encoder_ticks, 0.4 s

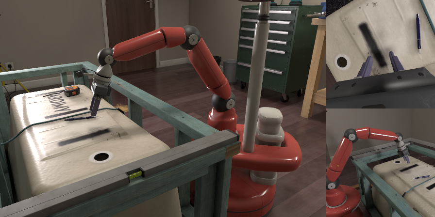R joints -37 27 -5 79 3 54 0, 583 345 622, 30 19 -94, 52 -85 0, 48. Torso joints 132. Camera 83 1270 1036, 20 -90 -38, -98 -21 -1
1626,2353,1987,2945,2080,2659,2048,48,132

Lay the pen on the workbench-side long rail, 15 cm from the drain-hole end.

1745,2403,1987,2883,2118,2671,1951,42,132
